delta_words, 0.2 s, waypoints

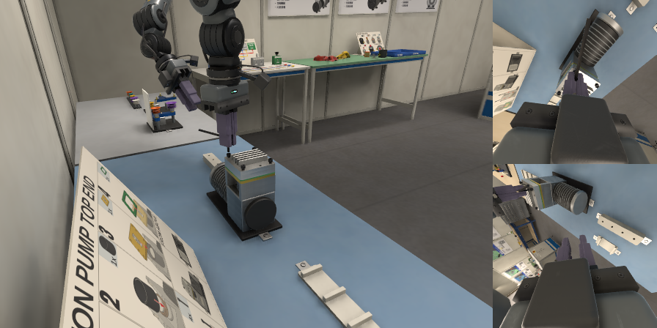R -158 207 880, 53 70 -47, -53 71 47, 20. L -48 233 640, 0 100 0, 65 0 76, 4. Base. Camera 434, -1 42 91, 100 3 0

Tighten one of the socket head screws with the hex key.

R left 1 tipleft 1 L left 1 up 1 ccw 53 close 4 B500500499
